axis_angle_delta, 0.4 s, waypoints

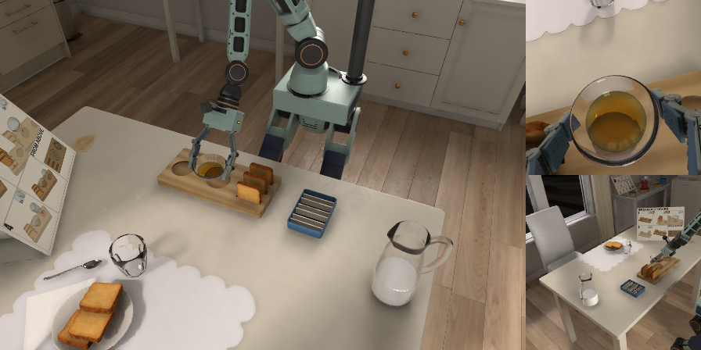R 525 -120 840, 65 -3 -76, -3 -100 1, 99. Base. Camera 1265 389 1646, -66 -30 -68, -41 91 -1

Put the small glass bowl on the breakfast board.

position: -1.9 1.4 -2.4; rotation: 0.39 0.33 0.86 1.6; gripper: 9.4
base: 0.0 0.0 0.0
